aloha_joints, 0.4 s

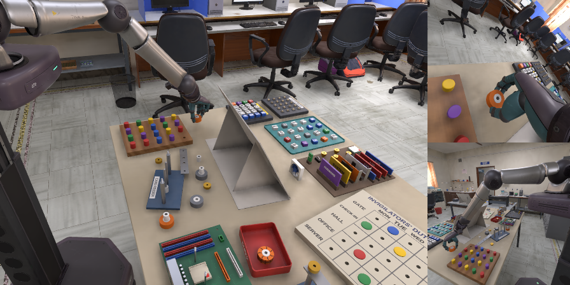R joints -50 97 -25 47 -78 -27 84, 541 465 55, 0 0 -100, 44 90 0, 36, tips 15 20 124, 24 72 125, 6 71 125, -10 42 57, -22 42 51. Torso joints 948. Camera 604 -729 749, 1 82 -57, 100 1 4
[-0.867, 1.686, -0.434, 0.828, -1.360, -0.466, 1.465, 0.37, 0.015, 0.020, 0.124, 0.024, 0.072, 0.125, 0.006, 0.071, 0.125, -0.010, 0.042, 0.057, -0.022, 0.042, 0.051, 0.948]

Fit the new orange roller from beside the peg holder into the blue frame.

[-0.900, 1.515, -0.416, 1.060, -1.287, -0.480, 1.351, 0.22, 0.016, 0.035, 0.122, 0.023, 0.063, 0.124, 0.006, 0.064, 0.123, -0.011, 0.043, 0.056, -0.022, 0.042, 0.051, 0.948]
